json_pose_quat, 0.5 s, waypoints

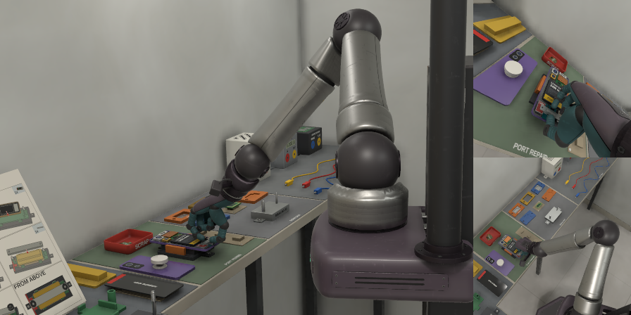R 426 -292 29, 3 -2 -100, 92 -39 4, 6, tips 18 32 107, 18 61 108, 7 44 66, -10 42 57, -22 41 51. Camera 44 1336 638, 18 -95 -24, -98 -17 -4
{"arm": {"position": [0.426, -0.292, 0.029], "rotation": [0.016, 0.834, 0.551, 0.009], "gripper": 0.006, "thumb": [0.018, 0.032, 0.107], "index": [0.018, 0.061, 0.108], "middle": [0.007, 0.044, 0.066], "ring": [-0.010, 0.042, 0.057], "little": [-0.022, 0.041, 0.051]}}

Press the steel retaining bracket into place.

{"arm": {"position": [0.439, -0.296, 0.041], "rotation": [0.069, 0.818, 0.569, 0.047], "gripper": 0.005, "thumb": [0.018, 0.032, 0.106], "index": [0.018, 0.062, 0.108], "middle": [0.007, 0.043, 0.073], "ring": [-0.010, 0.040, 0.065], "little": [-0.021, 0.039, 0.059]}}
